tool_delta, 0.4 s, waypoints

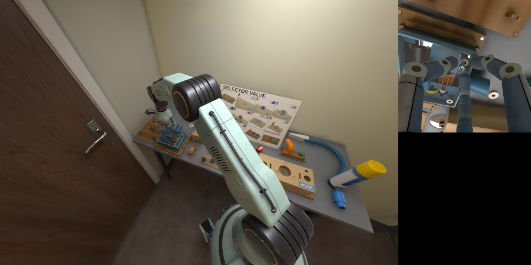R -197 617 539, 0 100 0, 57 0 82, 21, tips 0 -19 146, 16 9 146, -16 9 146. Base. Camera 690, 0 78 63, 100 0 0

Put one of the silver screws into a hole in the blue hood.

R507499499500500500491t500503499i496498499m503498499 B500500500
